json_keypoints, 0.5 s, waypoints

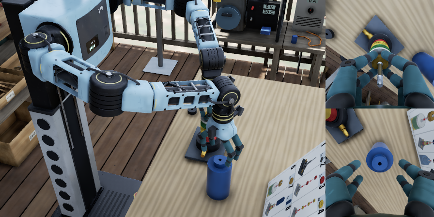R 584 -173 181, 0 0 -100, 90 -44 0, 73, tips 18 -45 131, 19 45 131, -19 45 131, -19 -45 131. L 501 22 156, 0 0 -100, 70 -72 0, 5, tips 20 10 130, 19 -12 131, -19 -9 130, -19 10 130. Base. Camera 739 -1009 1017, -29 73 -62, 94 34 -4
{"right": {"points": [584.2, -173.1, 301.4, 542.2, -152.4, 181.5, 625.8, -193.4, 181.2], "thumb": [18.4, -44.7, 131.0], "index": [18.6, 44.6, 131.2], "middle": [-18.6, 44.6, 130.9], "ring": [-18.6, -45.0, 130.9]}, "left": {"points": [501.5, 21.8, 276.1, 510.3, 13.0, 156.0, 492.6, 31.2, 156.1], "thumb": [20.2, 9.8, 129.6], "index": [18.6, -11.7, 130.5], "middle": [-18.6, -8.8, 129.8], "ring": [-18.6, 10.4, 130.0]}, "base": [0.0, 0.0, 0.000]}

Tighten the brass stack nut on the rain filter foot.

{"right": {"points": [584.1, -173.2, 286.6, 550.6, -156.6, 166.7, 617.2, -189.3, 166.5], "thumb": [18.4, -34.5, 131.0], "index": [18.6, 35.0, 131.2], "middle": [-18.6, 35.0, 131.0], "ring": [-18.6, -35.4, 130.9]}, "left": {"points": [501.4, 21.7, 277.2, 522.0, 8.3, 157.2, 480.4, 35.6, 157.3], "thumb": [18.4, 23.3, 131.2], "index": [18.6, -23.2, 131.3], "middle": [-18.6, -22.2, 130.9], "ring": [-18.6, 23.1, 131.0]}, "base": [-0.1, -0.1, 0.000]}
